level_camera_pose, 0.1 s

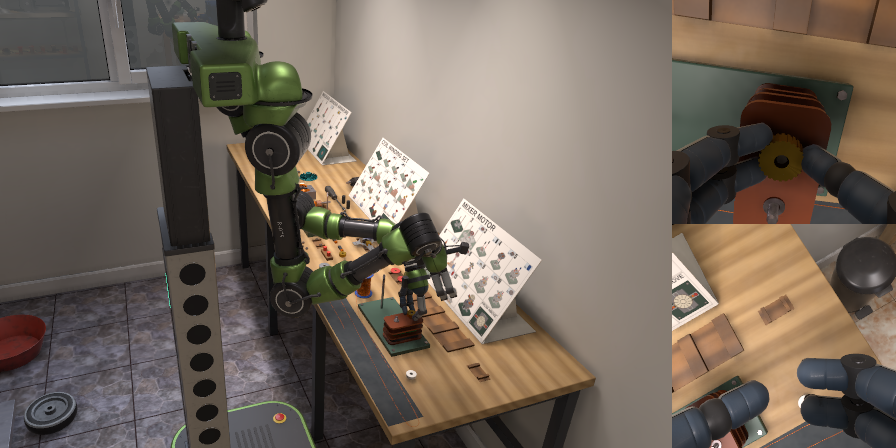R 302 789 1156, 42 91 2, -8 6 -99, 16, tips 0 -17 129, 12 16 131, -12 16 131. L 248 981 1320, 0 100 1, 39 1 -92, 17, tips 0 18 143, 12 -16 146, -12 -17 145. Base. Camera 1074, 1 47 88, 100 -3 0
R576697539542591502492506401016t500500500i500500500m500500500 L562745580500600501539501408017t500500500i500500500m500500500 B500500500

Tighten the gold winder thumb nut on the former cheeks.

R575697539542591502492506401016t500501500 L562745580500600500479500402002t500486494i500512496m500512496
